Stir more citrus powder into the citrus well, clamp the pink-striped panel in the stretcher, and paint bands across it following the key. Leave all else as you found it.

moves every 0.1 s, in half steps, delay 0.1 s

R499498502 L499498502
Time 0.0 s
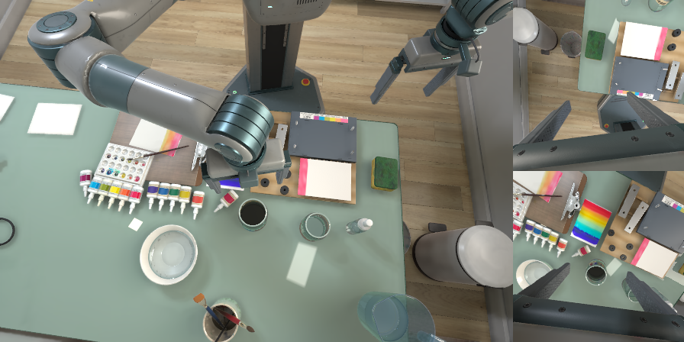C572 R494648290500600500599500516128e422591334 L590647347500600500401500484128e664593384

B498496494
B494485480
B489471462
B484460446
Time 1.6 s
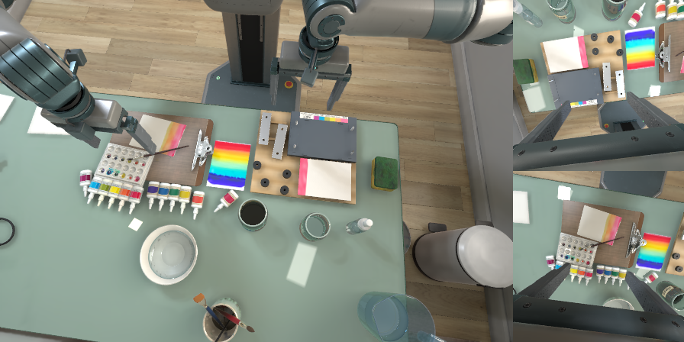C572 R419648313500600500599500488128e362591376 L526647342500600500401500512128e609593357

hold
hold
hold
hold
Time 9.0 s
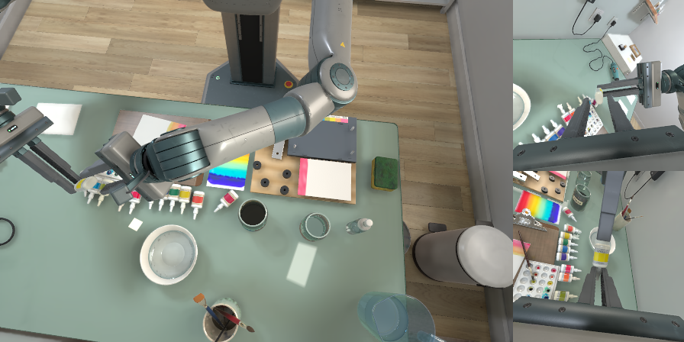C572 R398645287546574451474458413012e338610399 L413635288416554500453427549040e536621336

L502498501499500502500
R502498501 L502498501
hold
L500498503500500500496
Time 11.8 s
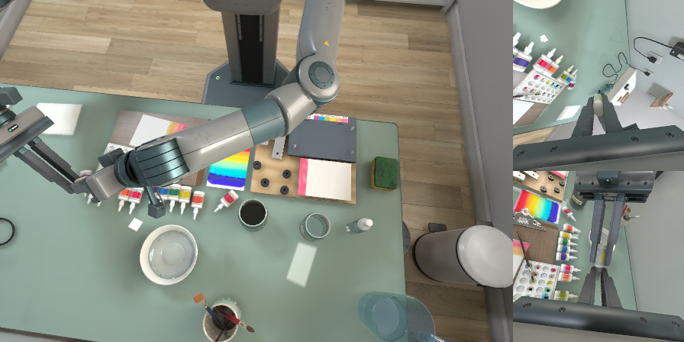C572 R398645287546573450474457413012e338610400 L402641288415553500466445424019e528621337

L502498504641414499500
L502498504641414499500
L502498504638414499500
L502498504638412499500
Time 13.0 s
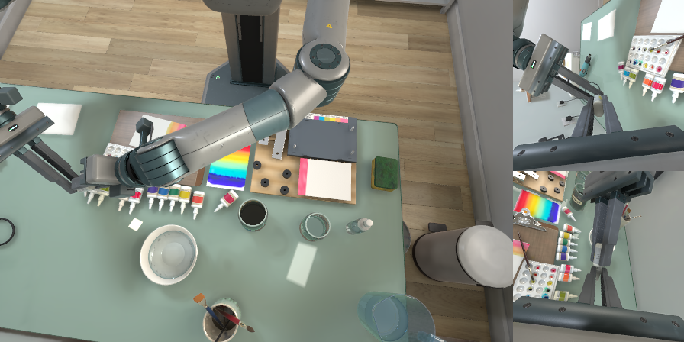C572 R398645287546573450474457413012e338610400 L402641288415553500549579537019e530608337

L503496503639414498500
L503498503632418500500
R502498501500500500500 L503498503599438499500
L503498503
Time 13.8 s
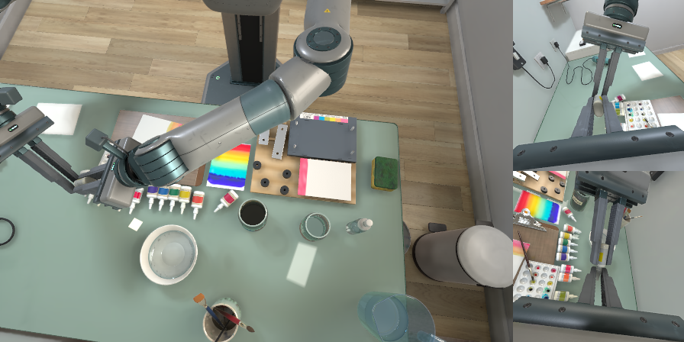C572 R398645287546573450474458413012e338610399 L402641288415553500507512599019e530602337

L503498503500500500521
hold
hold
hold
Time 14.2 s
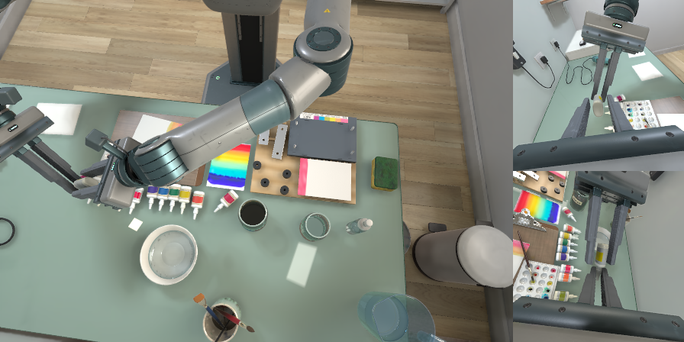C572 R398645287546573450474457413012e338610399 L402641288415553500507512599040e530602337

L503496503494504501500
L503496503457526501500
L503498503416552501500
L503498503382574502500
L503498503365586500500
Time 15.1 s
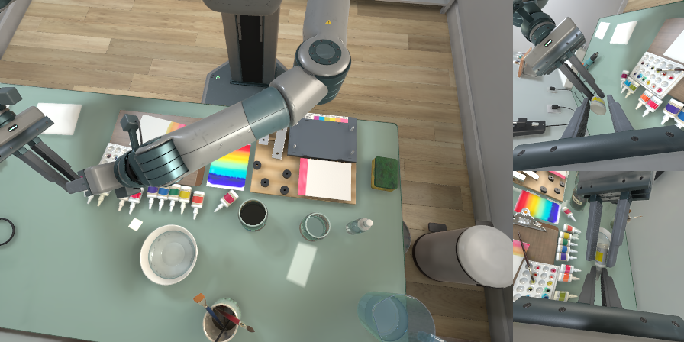C572 R398645287546573450474457413012e338610399 L403641288415553500549578539040e530609337

L503498503354592501500
L503498503354592501500
L503498503355590503500
L503498503357590501500
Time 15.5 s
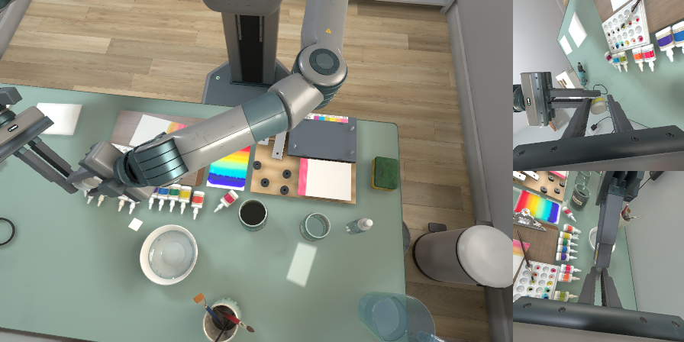C572 R398645287546573450474457413012e338610399 L403641288416554500544570443040e529615337

L502498504358588502500
L503498503362586501497
L503496503392568502496
hold
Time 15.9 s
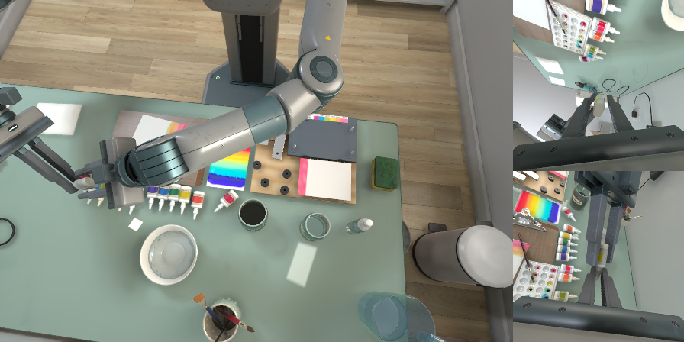C572 R398645287546573450474457413012e338610399 L403641288415553500506509401036e529619337

L502496501469520500497
hold
L503496503496502499497
hold
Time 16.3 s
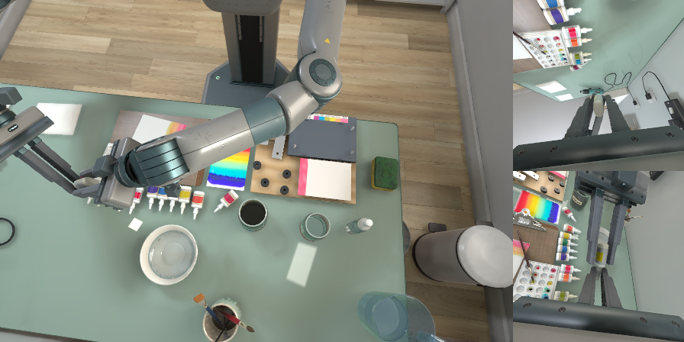C572 R398645287546573450474457413012e338610399 L402641288415553500493489401033e528619337

L503498503499500502497
hold
L503498503500500500497
L503498503500500500500
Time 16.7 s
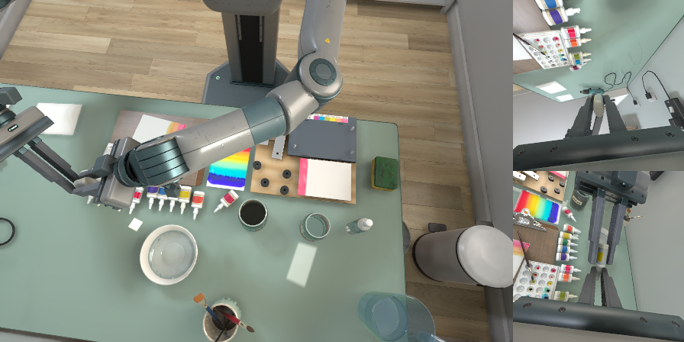C572 R398645287546573450474457413012e338610399 L403641288415553500493488401024e528620337

L503496503500500500497
hold
L502498504500500500497
hold
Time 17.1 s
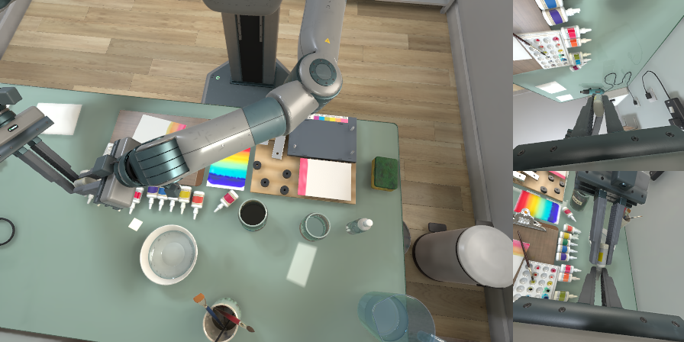C572 R398645287546573450474457413012e338610399 L403641288415553500493488401021e528619337

L502498504
L502498504503498500500
L503496503533480501500
L503496503572456500500
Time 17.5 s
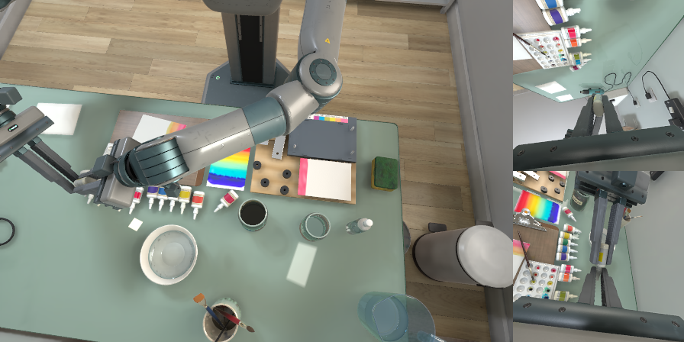C572 R398645287546573450474458413012e338610400 L403641288415553500493489401019e528619337

L503496503607434500500
L503498503628420499500e496476499
L503498503635414500500
L503498503638412499500
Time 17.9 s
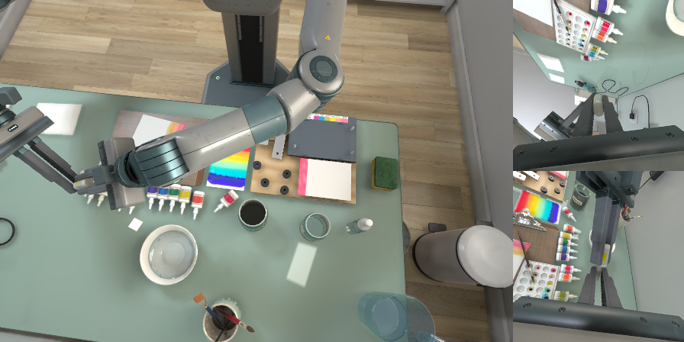C572 R398645287546573450474458413012e338610399 L403641288415553500524539411019e529617337

L503496503641412499500
L503498503643412499500
L502496504643410499500
L502496504646408499500
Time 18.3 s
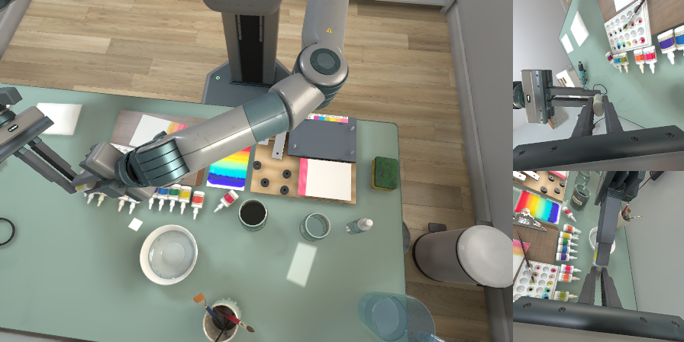C572 R398645287546573450474458413012e338610399 L403641288415553500552583477019e530613337

L502496504646408499500
L503496503646408499500
L503498503646408499500
L503498503646408499500
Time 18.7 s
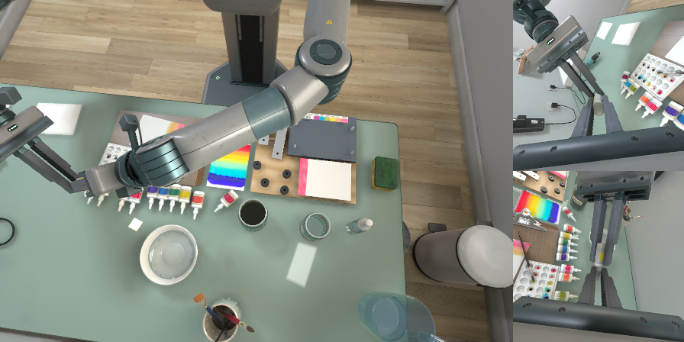C572 R398645287546573450474458413012e338610400 L403641288415553500542567562019e530608337

L506496502625422499500
L510492503584448499500
L515490504
L519488502
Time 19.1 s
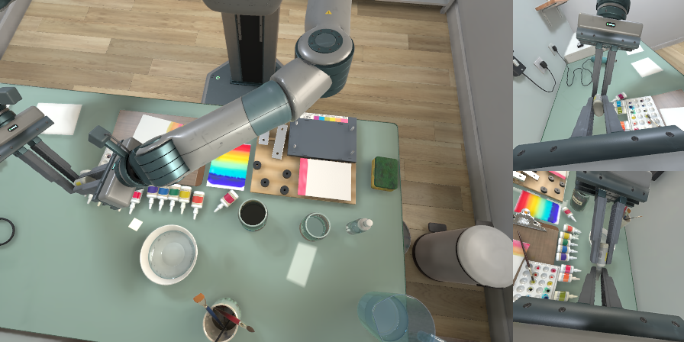C572 R398645287546573450474457413012e338610399 L403641288415553500509514599019e531603337

L516488503
L513492500
hold
hold
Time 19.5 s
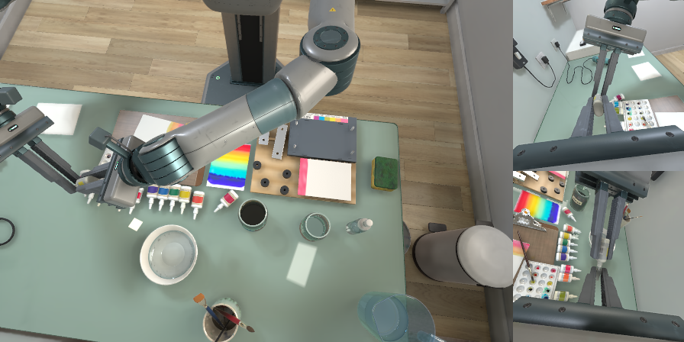C572 R398645287546573450474457413012e338610399 L405639288415553500507512599019e532601337

hold
R487506503 L511496506
R472516503e496508505 L517496514499500494500
R451526506e490512515 L513514534497498485500
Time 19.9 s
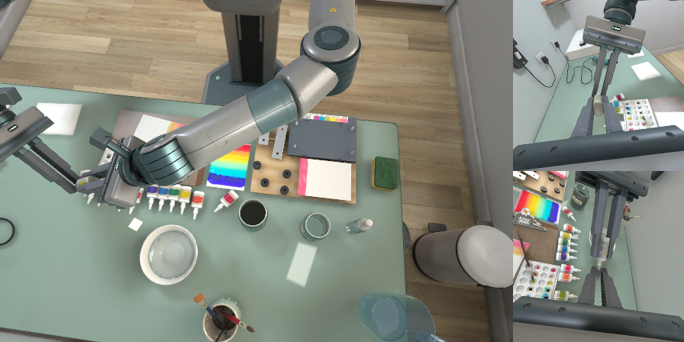C572 R397646287546573450474457413012e337610400 L406639288416554500507512599019e533601337

R435528513 L503538559497496472500
R418516534 L493570590496494455500
R406498555 L488592615496494442500
R395480574 L489606630493492432500
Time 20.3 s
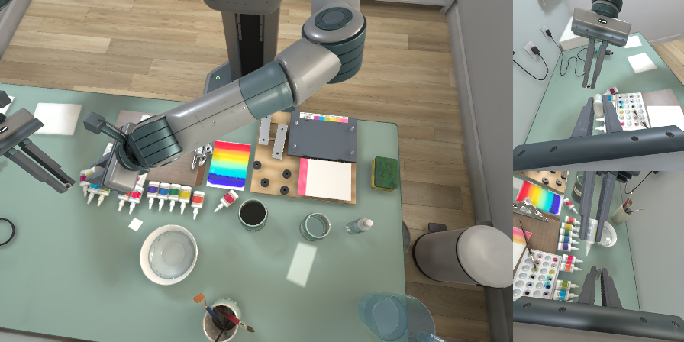C572 R386649290546573450474457413012e334612406 L405648299427568498508512599019e530589340

R391470589 L492612633493492430500
R392466590 L495606620494490435500
R400468586 L498600597495492447500
R420472569 L501588568496494461500
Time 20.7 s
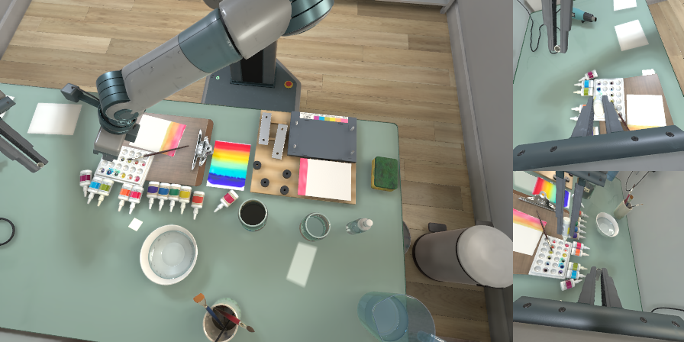C572 R369645303546573450474457414012e327612420 L403664318454588493507512599019e510574350

R440478551 L503582541
R466484532 L503570521
L504562511499500494500
L502542507
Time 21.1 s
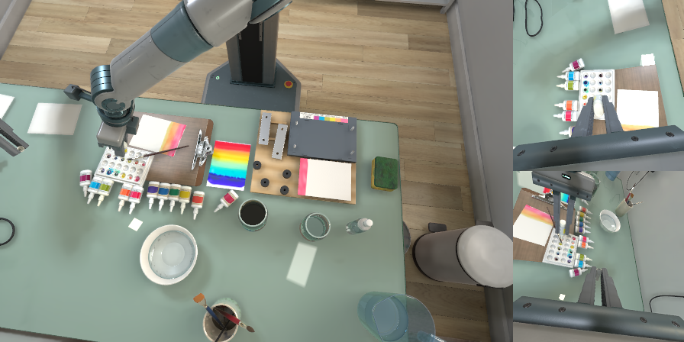C572 R361643309546573450474457413012e325612426 L403676322463593491507512599019e501576353

R499496504
hold
hold
hold
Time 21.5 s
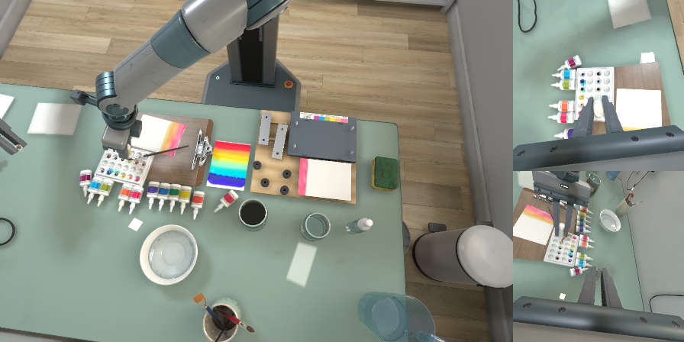C572 R361642310546573450474457413012e325611426 L403679323464593491507512599019e500578353

hold
L502498501500500500494
hold
hold
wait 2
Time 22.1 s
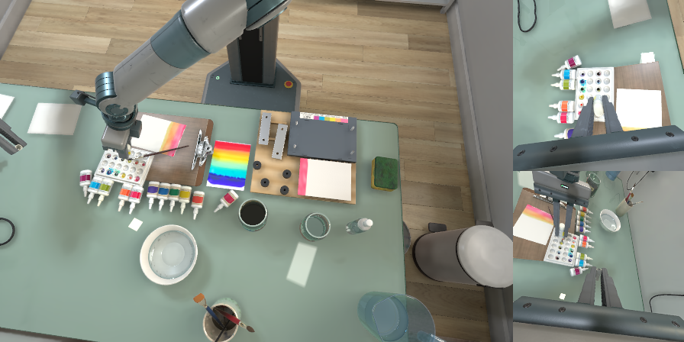C572 R361643310546573450474457413012e325611426 L403679323464593491507512599018e500578353

hold
R520502488500500500505 L503478503
R543510470 L503458500500500503500
R575520443e524500437 L502424488501500508500
R602528420 L503400471502502517500
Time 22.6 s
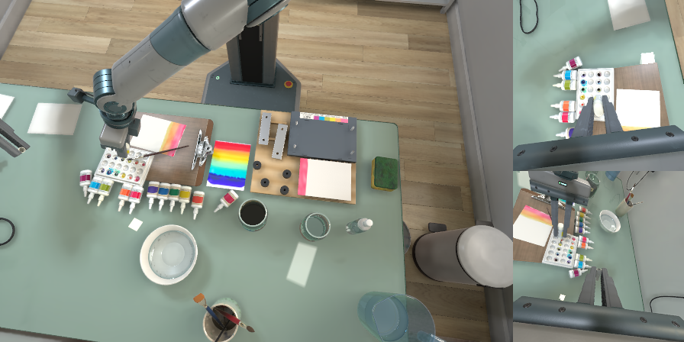C572 R365644306546573450474458413012e326612423 L403675323463593491507512599018e501576353

R619532406 L501390439502504533500
R624532403 L500388409505506548500
R607528417 L500394386504508561500
R585522435 L500398373507508568500
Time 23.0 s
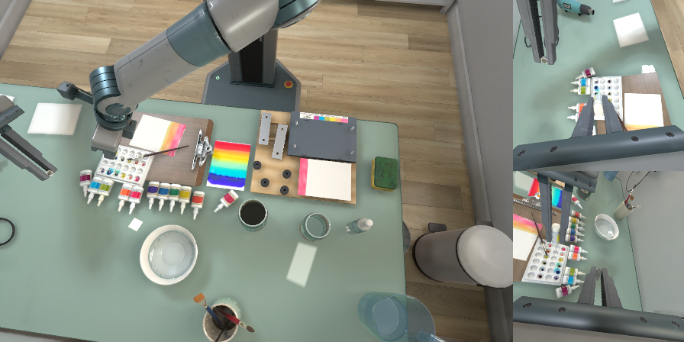C572 R382649292546574451474458413012e333612408 L402659312446584495508511599018e515578347

R552514462 L503402373505508566500
R528506482 L506410383505506563500
L508426403504504552500
L508444427503502541500
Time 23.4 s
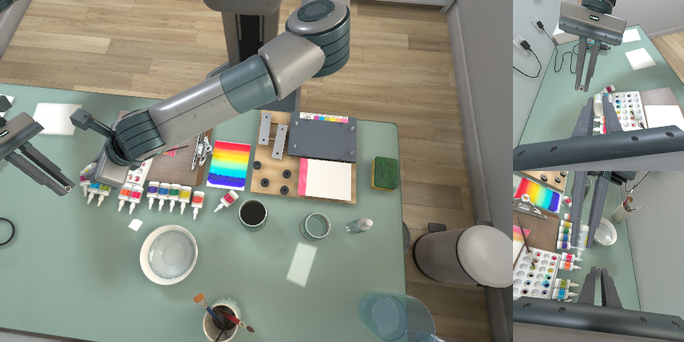C572 R389651287546573450474458413012e336613403 L402645294422562499508511599018e528595339

L506464455
hold
hold
hold
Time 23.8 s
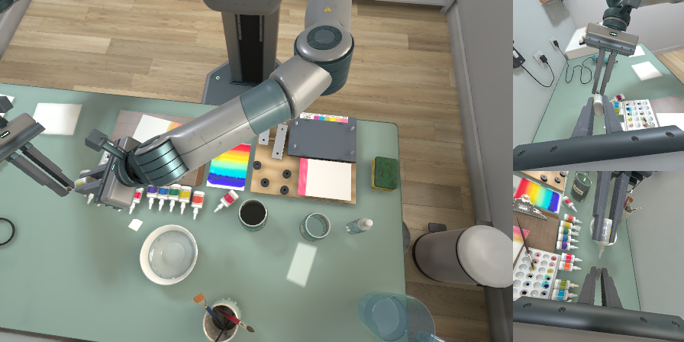C572 R389651287546573450474458413012e336613402 L403641288416554500507511599018e530602337

L503498503499500502500
L503498503
hold
R504496501500500500492
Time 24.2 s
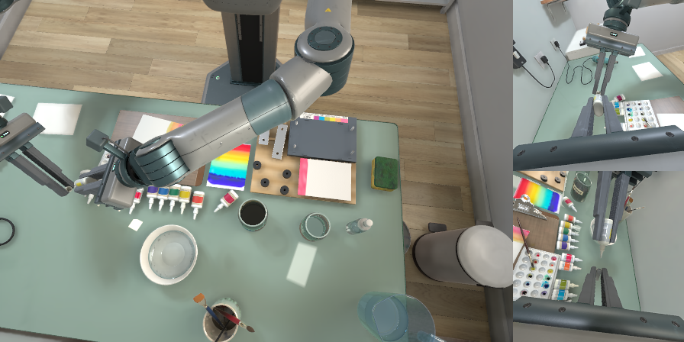C572 R389651287546573450474458413012e336613402 L403641288415553500507512599018e530602337

R514488501
R527480502
R540472502
R547470503
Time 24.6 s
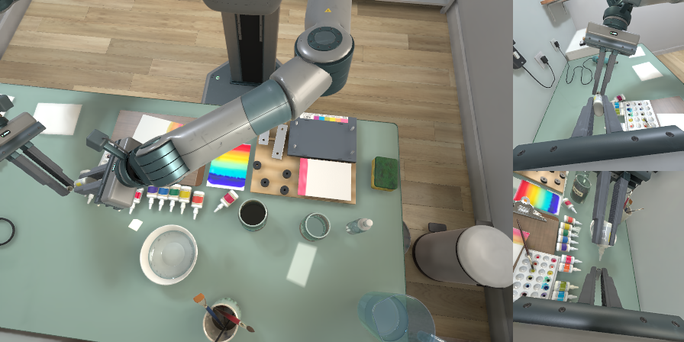C572 R391649287546573450474458413012e336612402 L403641288415553500507512599018e530602337

R544472503e511482483
R537476502
R530480501
R524482502
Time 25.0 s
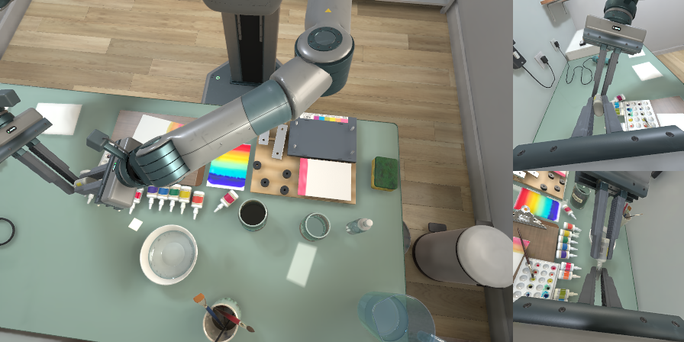C572 R397646287546573450474458413012e337610400 L403641288415553500507512599018e530602337

hold
L502498504500500500505
hold
hold
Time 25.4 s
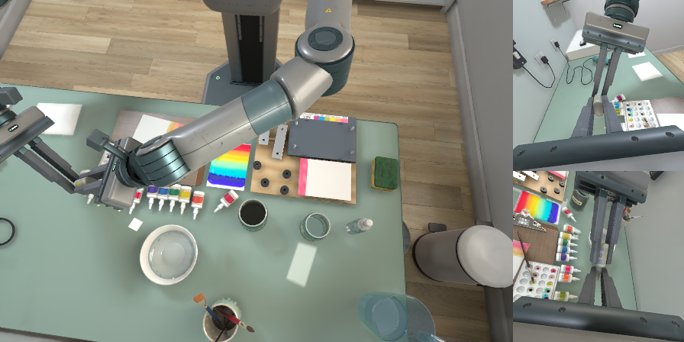C572 R399645287546574450474458413012e338609399 L403641288415553500507512599019e530602337

L500500503
hold
hold
L500500503487508500500
L500500503470518501500
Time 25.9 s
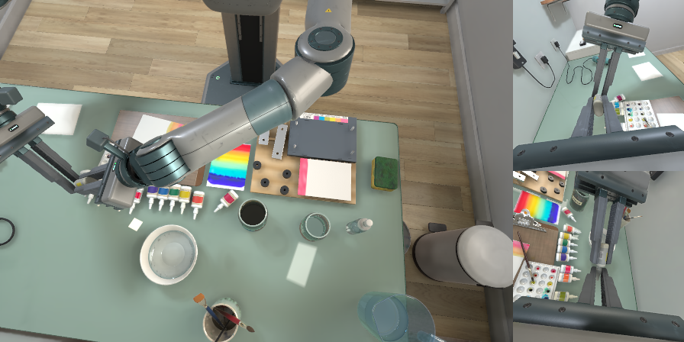C572 R399645287546574450474458413012e338609399 L403641288415553500507512599019e530602337

L500500503445534501500
L500500503422548500500
L500498503396564500500
L500498503377578502500
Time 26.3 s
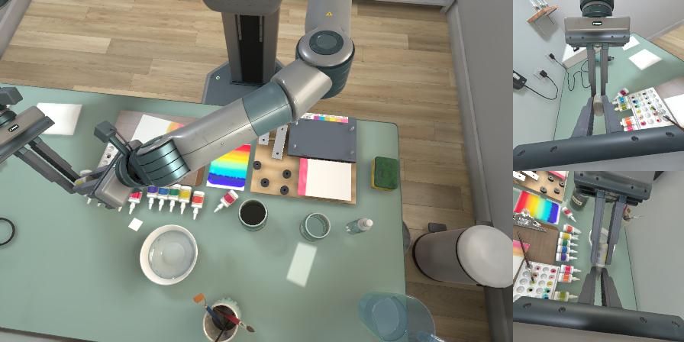C572 R399645287546574450474458413012e338609399 L403641288415553500527544586019e531605337

L500500503364586502500
L500500503357590501500
R506496502 L500500503354590501500
L500500503351592502500
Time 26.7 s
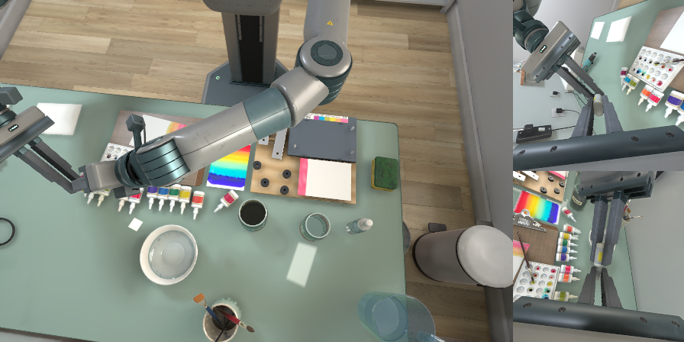C572 R399645287546574450474458413012e338609399 L403641288415553500551581529019e530609337

L502498504351592502500
L500500503354592501500
L500500503355592500500
L500500503357590501500
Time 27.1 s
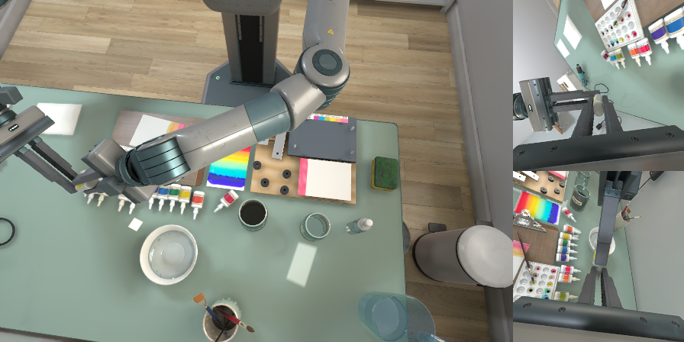C572 R399645287546574450474458413012e338609399 L403641288415553500541564435019e530615337

L500500503357590501500
L500500503361588502500
L500498503392568502500
L500498503432544501521
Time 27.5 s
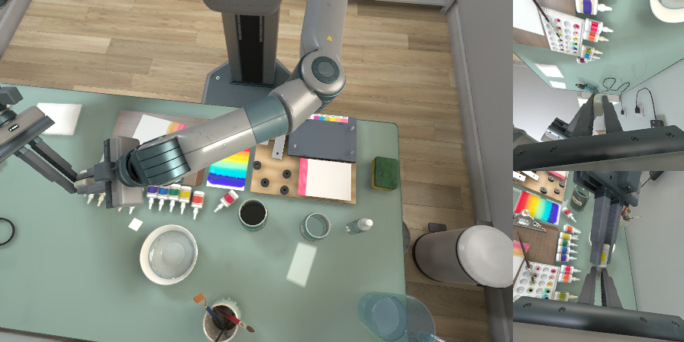C572 R399645287546574450474458413012e338609399 L403641288415553500502503400019e529619337

hold
hold
L503498503
L503498503500498500500
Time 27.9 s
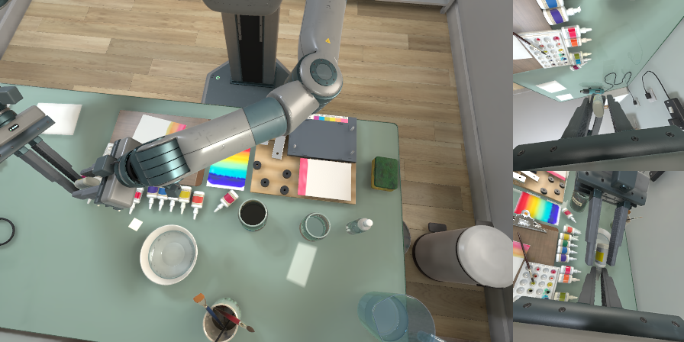C572 R399645287546573450474458413012e338609399 L403641288415553500493489401040e529619337

L503498503531480500500
L503498503571454499500
L503496503607432500500
L503498503628420499500
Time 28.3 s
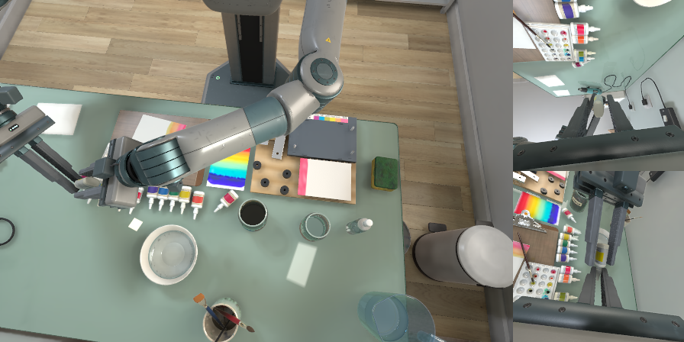C572 R399645287546573450474458413012e338609399 L403641288415553500510515402040e529618337

L503498503635416500500
L503498503639414501500
L503496503639412501500
L503496503642410500500
